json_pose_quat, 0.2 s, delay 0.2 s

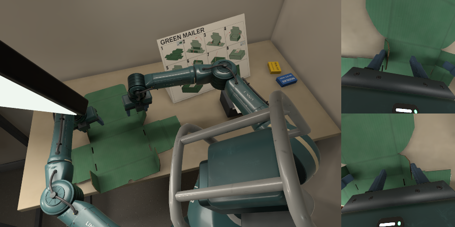R 580 -46 77, 24 5 -97, -30 -95 -12, 67. L 644 138 76, 15 -19 -97, -35 -93 12, 67. Base. Camera 20 175 857, 47 -33 -82, -65 -76 -7
{"right": {"position": [0.580, -0.046, 0.077], "rotation": [0.043, -0.980, 0.159, -0.115], "gripper": 0.067}, "left": {"position": [0.644, 0.138, 0.076], "rotation": [0.080, 0.978, -0.171, 0.093], "gripper": 0.067}, "base": [0.000, 0.000, 0.000]}

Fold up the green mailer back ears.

{"right": {"position": [0.589, -0.019, 0.061], "rotation": [0.153, -0.969, 0.145, -0.132], "gripper": 0.039}, "left": {"position": [0.636, 0.113, 0.060], "rotation": [0.190, 0.962, -0.180, 0.074], "gripper": 0.039}}
